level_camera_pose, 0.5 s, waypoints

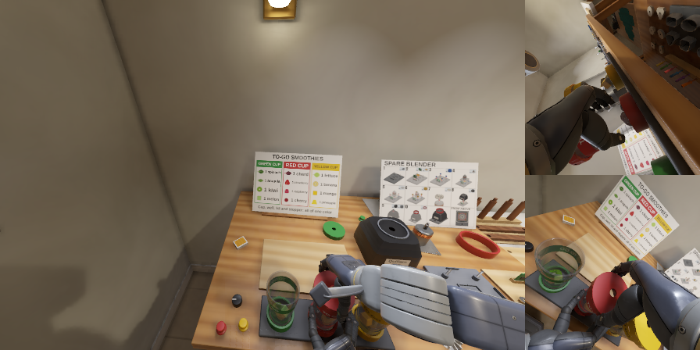R 169 451 224, 0 100 0, -3 0 100, 89, tips 17 -4 124, 25 100 125, 6 101 125, -10 41 57, -22 41 52. L 169 549 219, 9 18 98, -100 -1 9, 57, tips 14 -10 125, 22 -81 125, 5 -83 125, -12 -85 121, -27 -86 109. Base. Camera 615, 0 50 87, 100 0 0
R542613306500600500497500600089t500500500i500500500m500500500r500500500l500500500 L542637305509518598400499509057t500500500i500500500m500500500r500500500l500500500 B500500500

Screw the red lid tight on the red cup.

R542611306500600500486500599096t499491499i499506499m499505500r500499506l501498504 L542637305508518598400500508042t506439473i498536490m499520495r500510499l499504501
